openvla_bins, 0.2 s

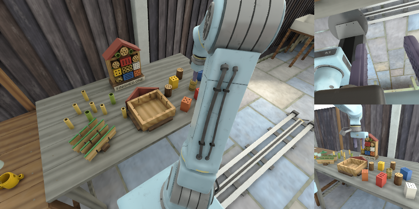R 177 -121 691, 0 67 74, 86 -38 35, 45. Base. Camera 716, 0 -67 -74

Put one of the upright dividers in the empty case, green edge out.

106 137 129 128 136 137 84 128 128 128
